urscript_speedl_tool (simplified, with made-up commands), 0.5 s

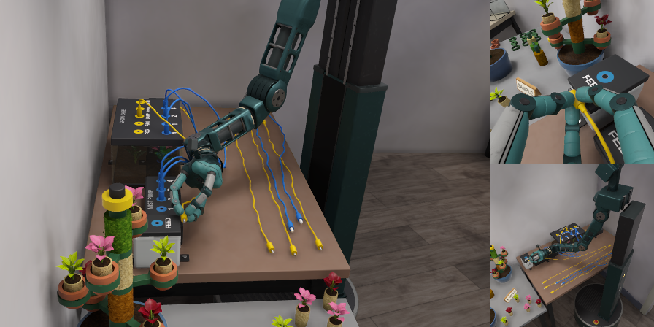R -76 637 998, -22 38 -90, -66 62 42, 6, tips 0 -6 148, 12 7 152, -13 7 151. Base. Camera 1529, 4 45 89, 100 -8 0

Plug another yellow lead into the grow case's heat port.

speedl(in_tool([0.000, 0.017, 0.009, 0.02, 0.00, 0.00]), a=5)
rq_move(255)
set_thumb([0.000, -0.008, 0.003])
set_index([0.012, 0.006, 0.005])
set_middle([-0.012, 0.007, 0.007])
set_base([0.000, 0.000, 0.000])
